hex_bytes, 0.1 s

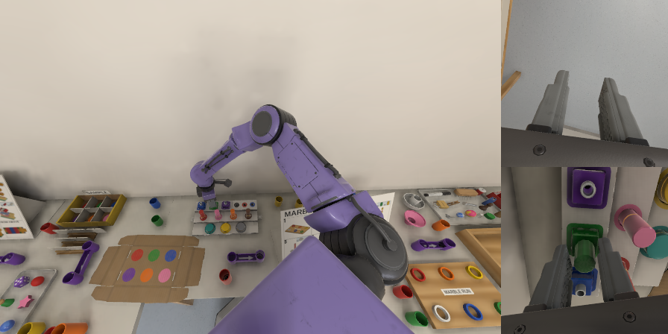R -177 682 400, 0 100 0, 28 0 -96, 29. L -557 605 -240, 0 100 0, 21 0 -98, 33. Base. Head -38 48. Camera 765, 0 74 67, 100 0 0

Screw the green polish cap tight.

800800800800800800E17800800800800800800A6B800800800800800
